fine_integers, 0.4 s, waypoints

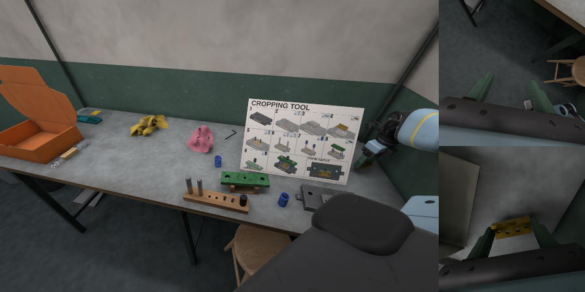R 282 -832 44, 9 -2 -100, -21 -98 0, 70. L 462 329 146, 42 -20 -89, -44 -90 0, 68. Base. Head -32 39. Camera 176 -46 546, 66 -41 -63, -53 -85 0
28154,-83241,4405,31096,-3269,1439,6964,46152,32903,14627,28759,-6672,7073,6787,0,0,0,-5578,6823

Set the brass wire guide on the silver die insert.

28000,-82253,17911,29678,-3471,-1368,5973,46132,32954,14615,28752,-6670,7078,6787,12,23,-2,-5573,6822
